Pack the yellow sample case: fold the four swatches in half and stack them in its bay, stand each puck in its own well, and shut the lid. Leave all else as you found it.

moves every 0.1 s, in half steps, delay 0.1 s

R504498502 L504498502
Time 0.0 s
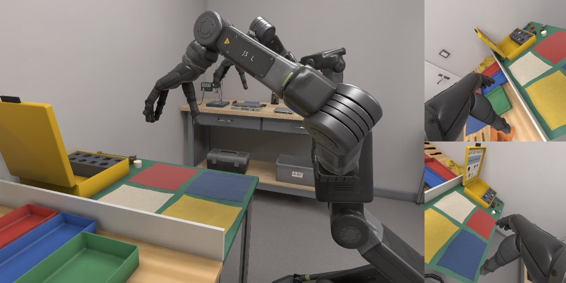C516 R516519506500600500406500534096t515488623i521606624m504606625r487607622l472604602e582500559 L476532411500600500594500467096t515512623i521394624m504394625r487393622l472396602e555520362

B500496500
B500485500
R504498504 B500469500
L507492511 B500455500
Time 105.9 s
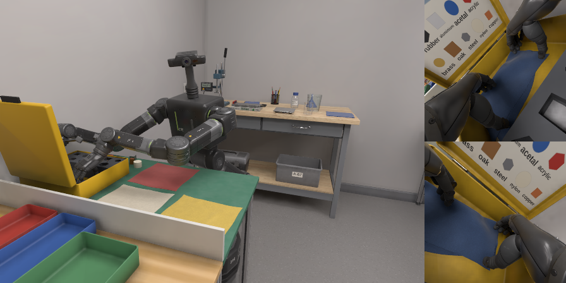C516 R326623514497600492467492406071t515504624i521589626m504589626r488590621l473592608e368605604 L368623505489599499568508573085t515505624i521406626m504405625r487406622l473405607e467584504

Lt498502499
L506500499
Rt500500501 Lt497499500
Lt497498500
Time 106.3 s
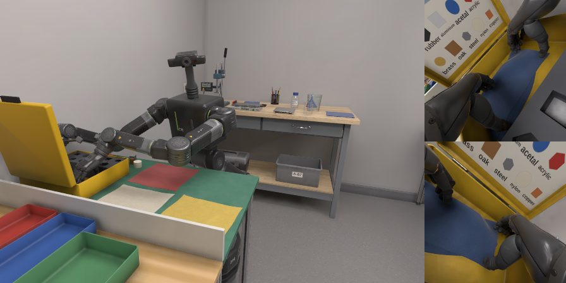C516 R326623514497600492467492406071t515504624i521589626m504589626r488590621l473592608e368605604 L368623505489599499568508573085t515506623i521406626m504405625r487405622l473405607e467585503

Lt498497501
R502500502 L502498498
R502494502 L502492498t498497501
R502488500 L500486498t498497500
R502480500t499500500 L500480498t499497500
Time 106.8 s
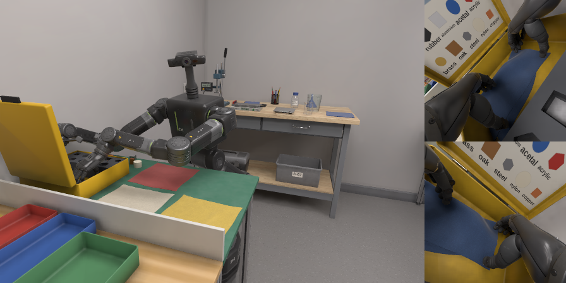C516 R326622514497600492467492406071t516504624i521589626m504589626r488590621l473592608e368605604 L368621504490599499568508573081t513502624i521406626m504405625r487405622l473405607e467584503

R504474500 L500476498t501498500
R504472502 L500474496t502499500
R504472500 L500472496500498500500t502500500
R504474498 L500474496502496500500
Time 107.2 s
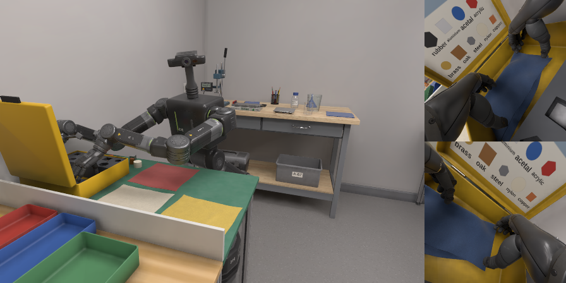C516 R326617514497600492467491406071t515504624i521589626m504589626r488590621l473592608e367603603 L368617504489599499567508574079t515500624i521406626m504405625r487405622l473405607e466582503

R508474499 L500476496502494502500
R510476499 L501476494502494502500
R508478499 L501478494502494502500
R508480499 L501480494504494502500
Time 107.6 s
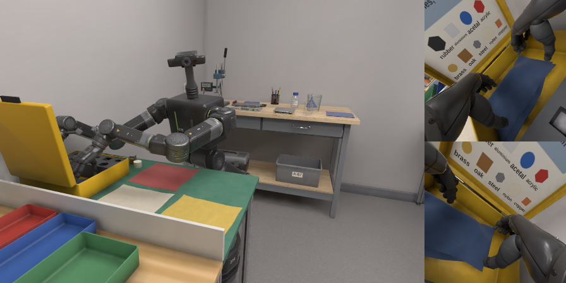C516 R327613514497600492467492406071t515504624i521589626m504589626r488590621l473592608e366601602 L367613503488599500564507576080t515500624i521406626m504405625r487405622l473405607e466580503

R506484499 L502486496502494502500
hold
L502496500500500500500
L502498500
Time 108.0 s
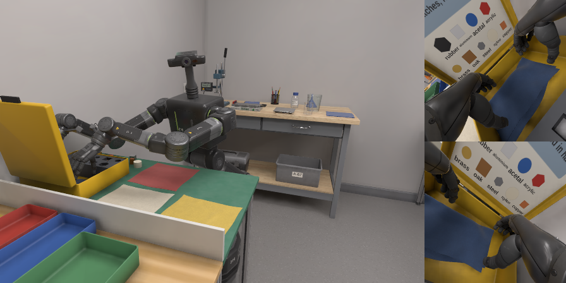C516 R327611513497600492467492406071t515504624i521589626m504589626r488590621l473592608e366600602 L367611502488599501562507578080t515500624i521406626m504405625r487405622l473405607e465579503

hold
R504498500 L504496502
R508502499502498498500 L504484502
R513508495 L504470504
R517512492504496498500 L505460507
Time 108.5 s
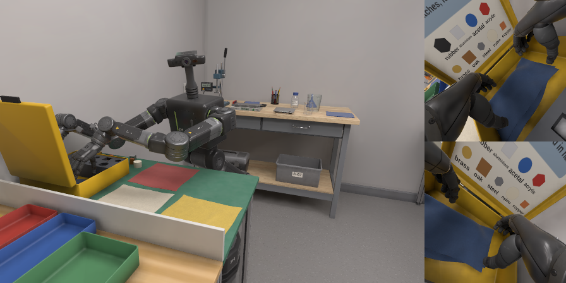C516 R328612513498600493468493406071t515504624i521589626m504589626r488590621l473592608e367600601 L367609502488599501562507578080t515500624i521406626m504405625r487405622l473405607e465578503

R519516492506496499500 L505460507l500499500
R517516492506496499500 L508462503e498476496
R517520494 L512466499500498500500t500502500i500498500m500498500r500498500l500499499
R515520493504498500500 L525468494502496498500
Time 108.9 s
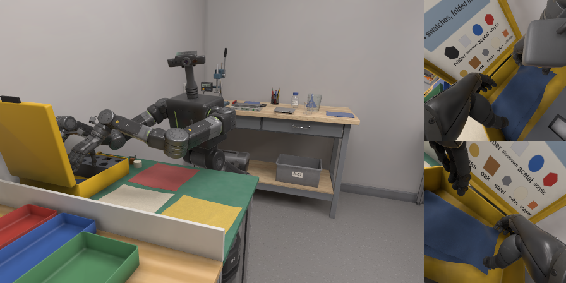C516 R331615511499600496470496405071t515504624i521589626m504589626r488590621l473592608e368601600 L368602503488599501562507578080t515501624i521406626m504405625r487405622l473404607e465574502

R513520495 L537470490502496498500t500503500i500497500m500498500r500497500l500497499
R508520497 L552474485502494496500t500503500i500497500m500498500r500497500l499495498
R508520499 L560478480502492496500m500498500
R506516499500500500500 L562482480502494496500t500502500i500498500m500497500r500498500l499496498
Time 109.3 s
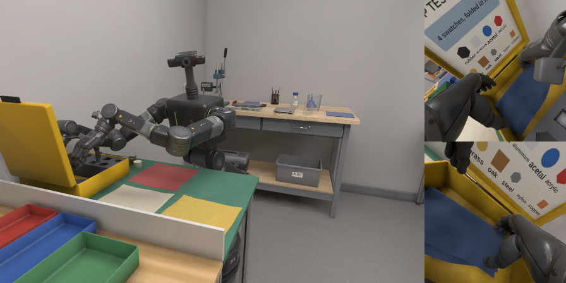C516 R333621510499600498471498404071t515504624i521589626m504589626r488590621l473592608e369603600 L377596500490599502559505581088t515505624i521402626m504402625r487401622l472402606e471572498

R504514500 L560488480500494496500t500502500i500498500m500497500r500498500
R502510504 L558494482500494498500t500502500r500498500l500498499
R497502506500502500500 L556494482500496498500t500502500i500498500m500498500r500497500l500497498e543500476
R495500508 L556496482500496498500
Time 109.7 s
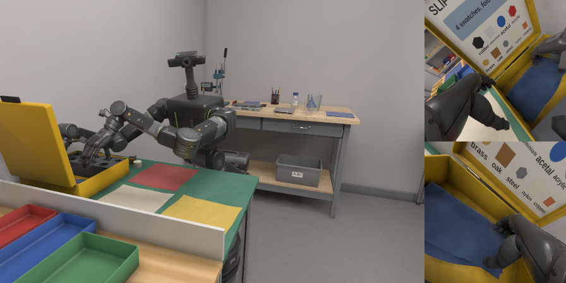C516 R333623511499600498470498404070t515504624i521589626m504589626r488590621l473592608e369604600 L389595496491600502556504583093t515507624i521399626m503400625r487399622l472401605e479573493

R493500507500504500500 L556496480500496498500t500502500i500498500m501498500r500498500l500497499
R493500507 L556496480502496498500
R493500507500502500500 L559496478500496498500t500502500i500498500m500498500r500498500l499496498
R495500508500502500500 L557496478500496498500
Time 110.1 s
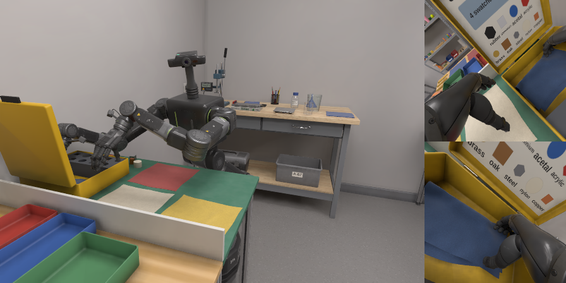C516 R332623512499600498469498405070t515504624i521589626m504589626r488590621l473592608e369604601 L399594492492600502553503585096t515509624i521399626m504398625r487397622l472399604e489574489

R495500508 L557496478500496498500m500498500r500498500
R495500508498502500500 L557496478500496498500
R493500509498504500500 L557498478500496500500t500501500i500498500m500498500l500499500e554500487
R493500509t499500500 L555498477500496500500e554498487
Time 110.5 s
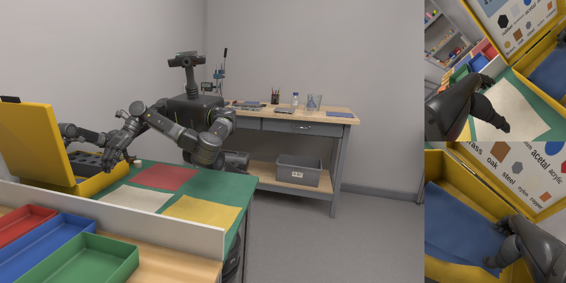C516 R330623513500600498467498405070t515504624i521589626m504589626r488590621l473592608e369604602 L411594488492600502551502586096t515510624i522396625m504396625r487395622l472397603e500575486

R495498508500502500500 L555498475r500499500
R498494504 L553496475500498498500
R498486502 L551496477502496498500t500501500m500499500l500498499
R500476502 L550496479
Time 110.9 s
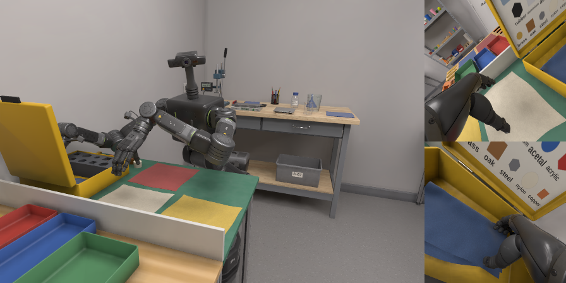C516 R329622514500600499466499406070t515504624i521589626m504589626r488590621l473592608e368604602 L423594482493600502549502587096t515511623i522397625m504395626r487394622l472398603e510575484

R502468502 L551498477500498500500
R504460500 L548498479
R506452501 L544498480500498500500i500497499r500499500
R510442499 L540498480
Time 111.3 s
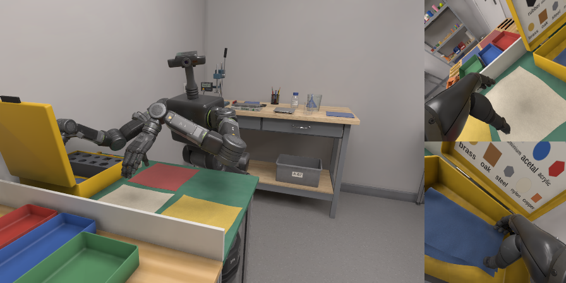C516 R330616514500600498466498406070t515504624i521589626m504589626r488590621l473592608e367601601 L432594478493600502548502588096t515512623i522397625m504394626r487394622l472396603e521575484

R514440497 L538498482
R521438494 L534498483
R523442492 L529498487
R517460496 L519498492
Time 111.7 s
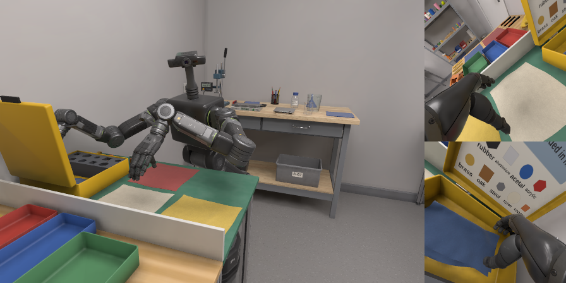C516 R333604513499600498466498406070t515504624i521589626m504589626r488590621l473592608e366596597 L439594474493600502547502588096t515512623i522394624m504394626r487393622l472396602e528576485

hold
hold
hold
hold
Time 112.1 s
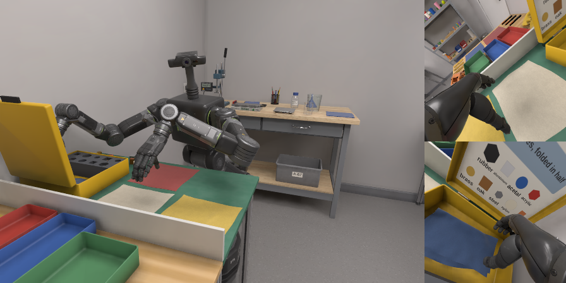C516 R334601512500600498466498406070t515504624i521589626m504589626r488590621l473592608e366595597 L441594473493600502547501588096t515512623i522394624m504394626r487393622l472396602e529576485

hold
R500498504 L500496504
L498496504
hold
hold
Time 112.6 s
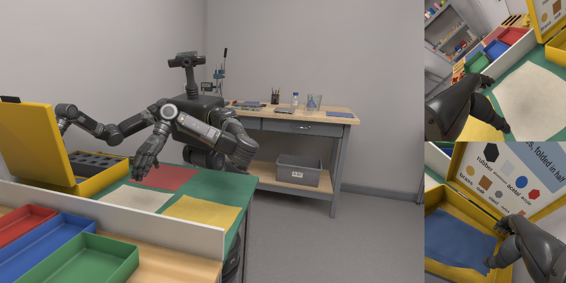C516 R334601512500600498466498406070t515504624i521589626m504589626r488590621l473592608e366595597 L440594473493600502547502588096t515512623i522394624m504394626r487393622l472396602e529576485

hold
R514496497t500499500i500501500m500501500r500501500l500501500 L502500500e502494500
R529492493500498500500t500497500i500503500m500503500r500503500l500502499 L502502500
R541490488500496500500 L502504500
R546490487500496498500t500497500i500503500m500503500r500503500l500503499 L500506502
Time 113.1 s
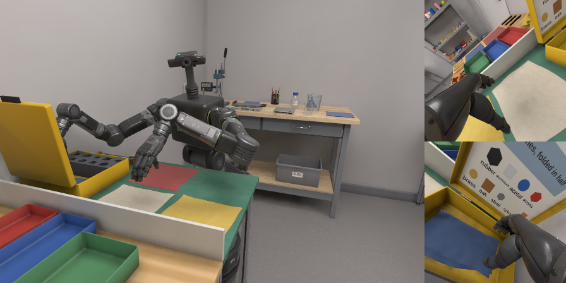C516 R339600511500600498467498406075t514502624i521592626m504592626r488592622l473593608e367595596 L440594473493600502547502588096t515512623i522394624m504394626r487393622l472396602e529575485

R552490483498494498500r500502500 L500506500
R554490483498494498500t501497500i500503500m500503500r500503500l500503499 L500506500
R556490484500494498500 L502506500
R558490482500494498500t500497500i499503500m500503500r500503500l500502499 L500504500
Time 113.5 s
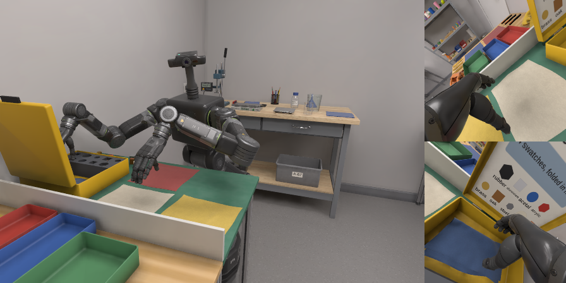C516 R349599507501600498471498404081t515499624i522595626m504595626r488595622l473596606e370597592 L440596472493600502547501588096t515512623i522394624m504394626r487393622l472396602e530576485

R562490480t500497500i499503500m500503500r500503500l500502499 L500506500
R564492480500496498500t500497500i500503500m500503500r500503500l500502499e510496485 L500508500
R564494480500494498500t500497500i500503500m500503500r500503500l499503498e503490490 L502508500
R564494480498494498500t500497500i500503500m500503500r500503500l499504498e499486492 L500506500
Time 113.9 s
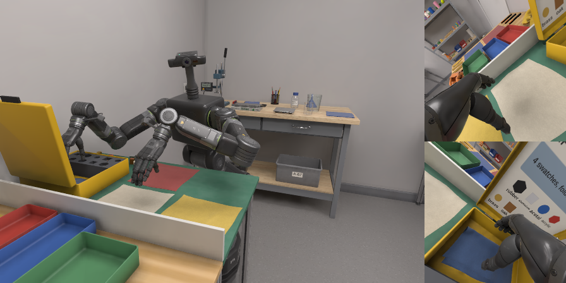C516 R362597502502600498474499403088t515495624i521599626m504598626r487599622l473597606e372596589 L440598472493600502547502588096t515512623i522394624m504394626r487393622l472396602e530577485

R567498479498494498500m500503499r500503500e503488490 L500506500
R567500479t500497500i500502500m500503500r500503500l499505498e499482490 L500508498
R565500476500496498500i500502500m500503500e497476490 L502508498
R563502476500496496500t500498500i500502500m500503500r500503500l500504498e501480486 L502508500
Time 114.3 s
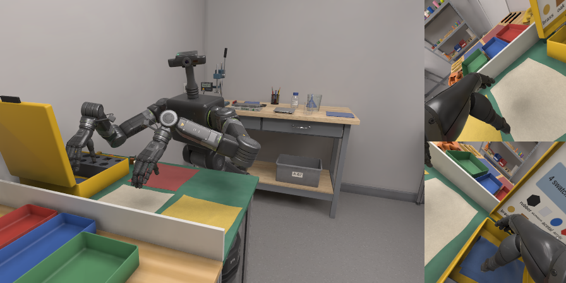C516 R376598497503600498477499403096t515491624i521602625m504602626r487602622l472601604e372592587 L441600471493600502547501588096t515512623i522394624m504394626r487393622l472396602e531577485

R559502476498496496500t500499500 L500506500
R557504476498496498500t500498499i500502499m500502499r500503500l500502499 L500506500
R555504475498496498500 L500506500
R551506477500496498500t500498499i500502499m500502500 L500506500
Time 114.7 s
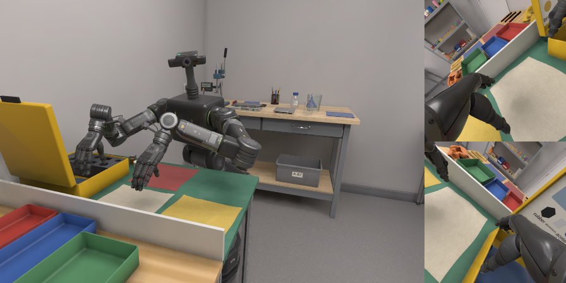C516 R389599491505600497481499402096t515490623i521604625m504604625r487606622l472603603e376592583 L441602471493600502547502588096t515512623i522394624m504394626r487393622l472396602e531578486

R546506479r500501500l500501499 L500504502
R542506478500498498500t500500501i500500501m500499500r500499500l500499500 L500504502
R538504482498498498500t500499500i500501500m500501500r500501500l500501499 L500504502
R534504485 L500504500
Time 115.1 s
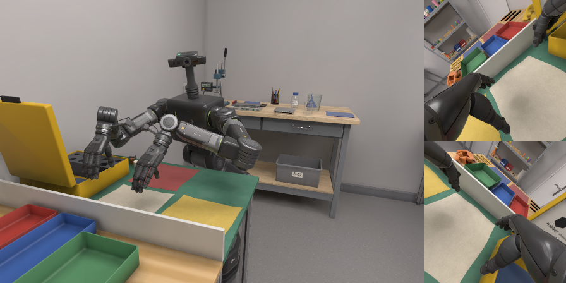C516 R397601487506600498482499402096t515488623i521605624m504605625r487606622l473600605e381592578 L441603470493600502547501588096t515512623i522394624m504394626r487393622l472396602e532579486

R521502492
R508500499500498500500
hold
hold
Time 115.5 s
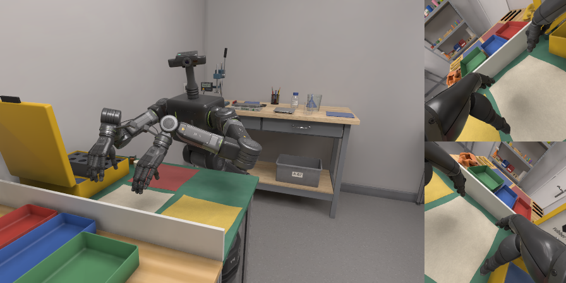C516 R400601485507600498483499401096t515488623i521604625m503606625r487607622l473601604e382592577 L441604470493600502547501588096t515512623i522394624m504394626r487393622l472396602e532579486

hold
hold
Re492490503
Re477472510
Re467458513
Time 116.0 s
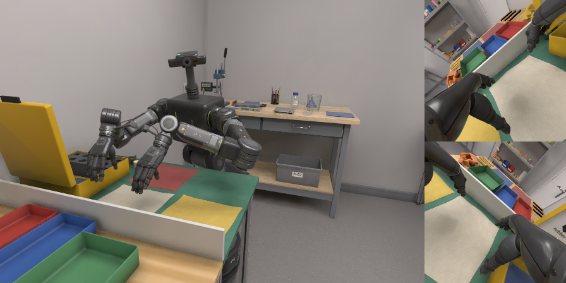C516 R400601485506600498483499401096t515488623i521604625m503606625r487607622l473601604e380589578 L441604470493600502547502588096t515512623i522394624m504394626r487393622l472396602e532579486

Re467454513
Re469452513
Re473450511
Re483464508
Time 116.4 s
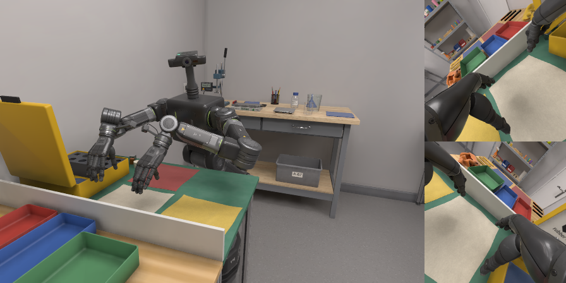C516 R400601485506600498483499401096t515488623i521604625m503606625r487607622l472601604e373580580 L441604470493600502547501588096t515512623i522394624m504394626r487393622l472396602e532579486

hold
hold
hold
R500510500 L500508502
R500524498 L500520502
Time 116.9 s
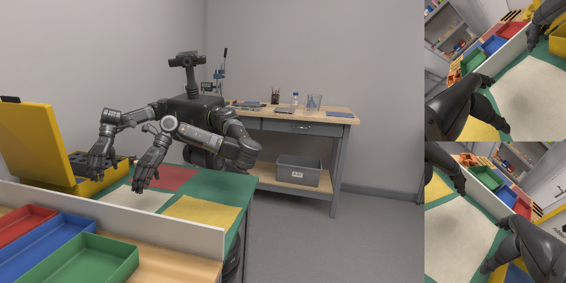C516 R400601485507600498483499401096t515488623i521604625m503606625r487607622l472601604e372578581 L441604470493600502547502588096t515512623i522394624m504394626r487393622l472396602e532579486

R502538498 L500532500
R502542496 L500536500
R505546494 L498540500
R505548494 L498542500
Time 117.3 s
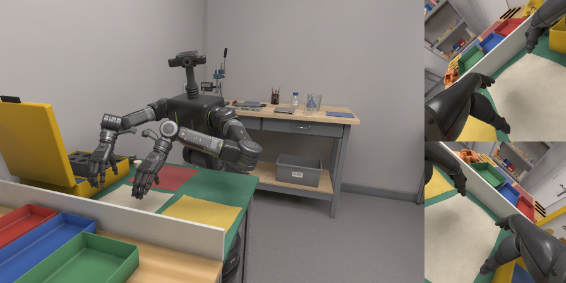C516 R400609484507600498483499401096t515488623i521604625m503606625r487607622l472601604e374583581 L441611470493600502547501588096t515512623i522394624m504394626r487393622l472396602e533582487

R502546496 L500542498
R502544496 L500538498
R502538496 L500532500
R502532496 L500526502
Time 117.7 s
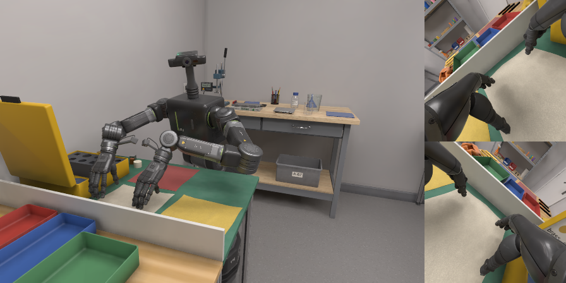C516 R401619483507600498483499401096t515488623i521604625m503606625r487607622l472601604e375588581 L441620469493600502547501588096t515512623i522394624m504394626r487393622l472396602e534586488

R502522498 L500520502
R502516502e500502500 L500514500
R500510504 L500510502
R498508504 L500510502
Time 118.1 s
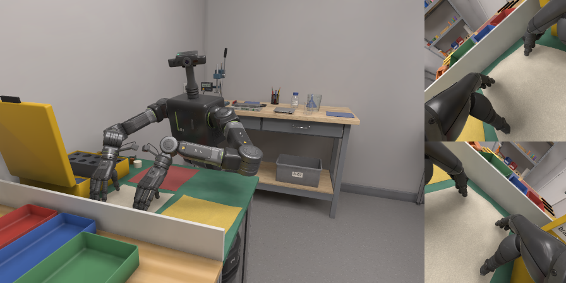C516 R401624482507600498483499401096t515488623i521604625m503606625r487607622l472601604e376589581 L441624469493600502547502588096t515512623i522394624m504394626r487393622l472396602e535587489

R500506502 L500506502
R500504502 L500504502
hold
Rm501500500
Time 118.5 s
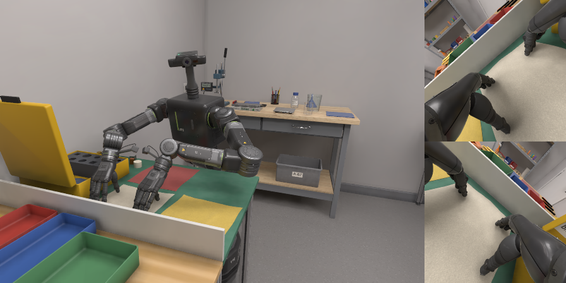C516 R401626482507600498483499401096t515488623i521604625m503606625r487607622l472601604e376589581 L441625469493600502547502588096t515512623i522394624m504394625r487393622l472396602e535588489

R500500502
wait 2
R502500502500500500500 L500500502m500499500
R502502502t500501501i500501500m501498501r500498500l500502499 Lt501499501i499502501m500501500r501502500l500501500
Lm500502500
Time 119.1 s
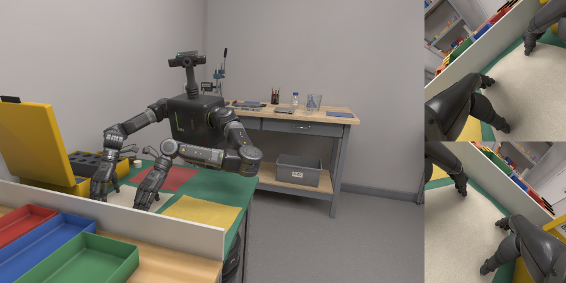C516 R401626482506600497483498402096t515488623i521604625m504606625r487607622l472601604e376590582 L441626469493600502547502588096t515512623i521394624m504394625r487393622l472397603e535588489

L500500502502500498500
Rt500502501i500498501m501496500r500498500l500499500 Lt500497501i500502501m500503500r500502500
Rr500498500 Lt500494502i500504501m500502500r500507500l500504503
Rm500496500 Lt500498501i500502501m500504501r500502500l500502502
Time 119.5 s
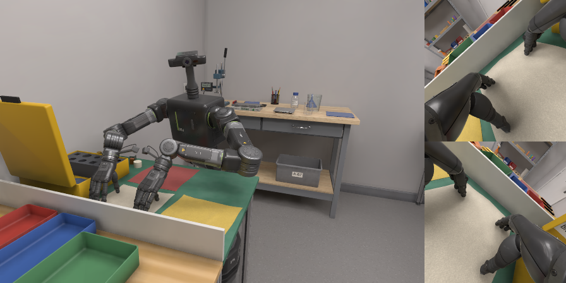C516 R401626482506600497483498402096t515489623i521603625m504605625r487604622l473601604e376590582 L441626468493600502547501588096t515509624i521398626m504394625r488397622l472398603e535588489

Rt500504501i500498500m500495500r500497500l499500500 Lt500498501i500501500m500502501r500502500
R500500504500500500500t500511503m500497501r500496500l500498502 Lt500492502i500499500m500504501r500502500l500502501
Rt501519503i500496501m500495501r500496500 Lt500484503i500503501m500506501
Rt501525503i500494501m500494501 Lt500478503i500506501m500508501
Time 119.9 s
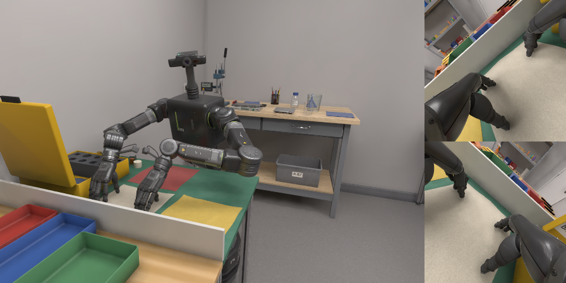C516 R401626482506600497483498402092t515493625i521596627m504603625r487600622l472600605e376590582 L441625469493600502547501588091t515504625i521402627m504395625r488401622l472402606e535588489

hold
Rm500496500r500499500l500499501 Lt500485501i500504501m500506501l500499500
Rt501510500i500503499r500498500l500498501 L498504500t500489500m500504500r500502500
Rt500504500i500506499m501500500 Lt500493500l500501500
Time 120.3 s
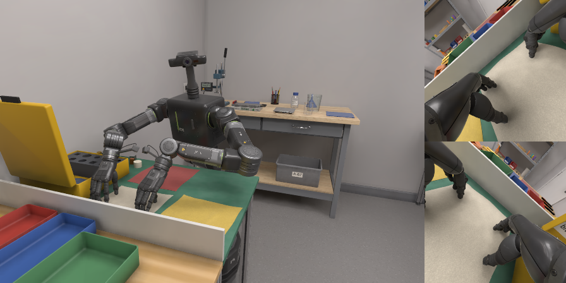C516 R401625483506600498483499402073t515505626i520588628m504597625r488598622l473598606e376589581 L441625469493600503547500588075t515494627i520408628m504400626r488402622l472402606e534588489

Rt501508500i500504499m500499500r500498500 Lt500490500i500501500m500504500l500501500
Rr500498500l499500500 Lt501489500i500502500m500504500
Rt501513500i500499499m500497500 Lt501488500r500501500
Rt501514500i500499499 Lt501488500i500503500m500504500r500502500l500501501
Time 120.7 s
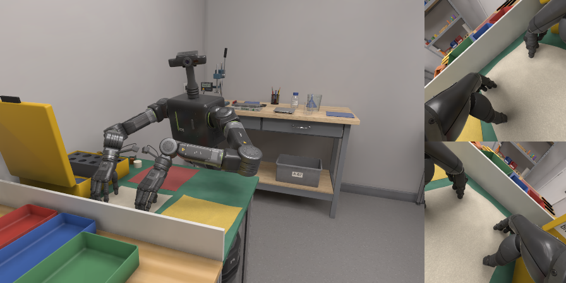C516 R401625483506600498483499402072t515505626i520589628m504596625r488596622l472595607e376589581 L441625469493600503547500588073t515493626i520409628m504403625r488403622l472403606e534588489

Rt501514500i500499499r500499500l500501500 Lt501488499
Rt501513499i500500499m500498500r500498500l501500500 Li500503499m500503500
Rt501512499i500500498m500498500 Lt501488499i500503499m500504500r499502500l500502501
Rt501512499m500497500r500498500l500498501 Lt501488499i500504499m500506500r499504500l500503501
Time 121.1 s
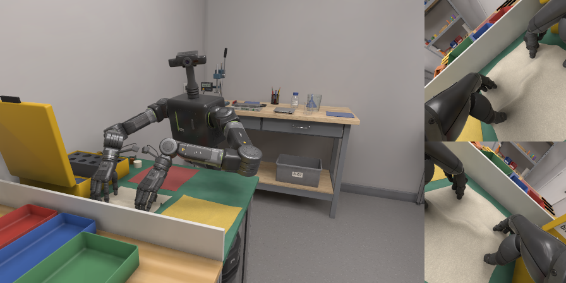C516 R401625482506600497483499402062t515513626i520586629m504593625r488594622l473595607e376589581 L441625469493600503547500588067t515490626i520412627m504404625r488405622l472404607e534588489

Rt500511499i500497498m500496500r500496500l500497501 L500504500498498502500t501487498i500504499m500507500r500505500l500504501
Rt500513498i500496498m500494499r500494500l500495502 Lt501487498i500504499m500507500r500505500l500504502
Rt500513498i500495499m500493500r500493500l500494502 Lt501485498i500506499m500508500r500506500l500505501
Rt500510498i500496499m500493500r500491500l500492501 L500504500498500500500t500490498i500506499m500510500r500510500l500509501
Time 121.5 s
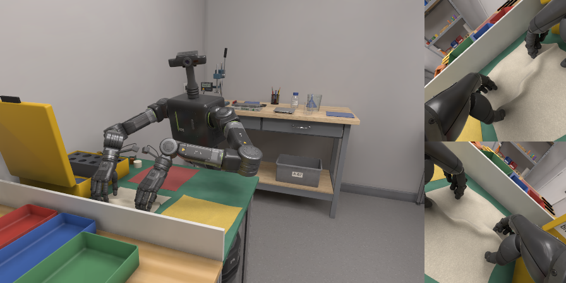C516 R401625483506600498483499402052t515518625i520582626m504587625r488588622l473590609e376589581 L440625469493600502547501588051t516480624i520418626m504409625r487411622l472410609e534588489

Ri501496499m500493500r500490500l500490500 Lt500495499i501505499m500511500r500511500l500511501
Rt500503499i501496499m500493500r500490500l500491500 Lt499500500i501504500m500511500r500510500l500510500
Rt500499500m500494500r500493500l500493500 Lt500503501r500507500
Ri500499500r500495500 Lt500504501i500501500r500505500l500504500
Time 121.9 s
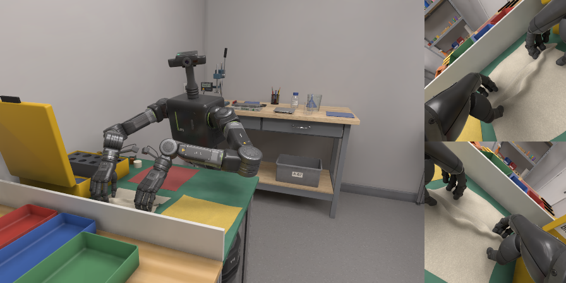C516 R401625482506600497483498402041t516524623i521577625m504583625r488577622l473578609e376590581 L440625468492600501547502588041t515476624i521424625m505415625r487424622l472422609e535588489

Rt500497501i500501500r500499500l500499500 Lt500504501i500499500r500501500l500501500
Rt500492501i500504500m500499500r500504500l500504500 Lt500509501i500495500m499501500r500495500l501497501
Rt499486501i500508500m499503500r500510500l500510500 Lt499515501i500491500m499497500r500489500l501490500
Rt499484501i500508500m499505500r500511500l501508500 Lt499517500i500491500m500496500r500489500l500489500
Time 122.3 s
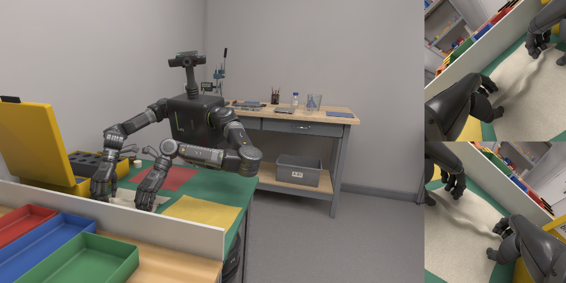C516 R401625482506600497483498402045t516521624i521581625m504582625r488579622l473581610e376590582 L440625468492600501547502588045t515478624i521419625m504417625r487420622l473419610e535588489

Rt499483500m499505500 Lt500517500m500496500
Rt499484500l500503500 Lt500517500
Rt499485499m500501500 Lt500515500l500499500
R500504504498500500500t500488499 Lt500514499m500498500
